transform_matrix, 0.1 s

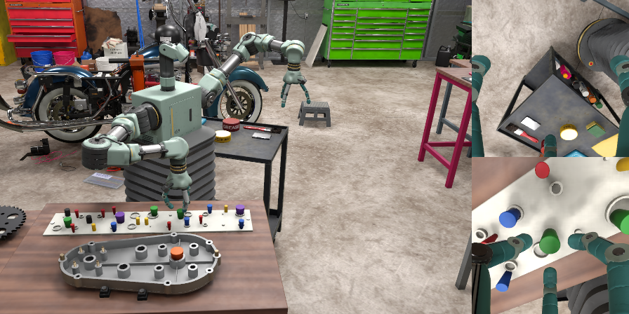R 339 -300 1054, 0 0 -100, -93 37 0, 49, tips 0 -33 146, 28 16 146, -28 16 147. L 414 436 1300, 0 0 -100, 0 -100 0, 142, tips 0 82 147, 71 -41 147, -71 -41 147. Base. Camera 1284 -1331 1909, -50 75 -42, 83 56 1
right matrix: -0.373 -0.928 0.001 0.339 -0.928 0.373 -0.002 -0.300 0.002 -0.001 -1.000 1.054; gripper: 0.049; thumb: 0.000 -0.033 0.146; index: 0.028 0.016 0.146; middle: -0.028 0.016 0.147
left matrix: 1.000 0.000 -0.002 0.414 0.000 -1.000 -0.001 0.436 -0.002 0.001 -1.000 1.300; gripper: 0.142; thumb: 0.000 0.082 0.147; index: 0.071 -0.041 0.147; middle: -0.071 -0.041 0.147
base: 0.000 0.000 0.000

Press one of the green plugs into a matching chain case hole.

right matrix: -0.374 -0.928 0.001 0.339 -0.928 0.374 -0.002 -0.301 0.001 -0.002 -1.000 1.054; thumb: 0.000 -0.032 0.147; index: 0.028 0.016 0.147
left matrix: 1.000 0.000 -0.003 0.413 0.000 -1.000 -0.001 0.436 -0.003 0.001 -1.000 1.300
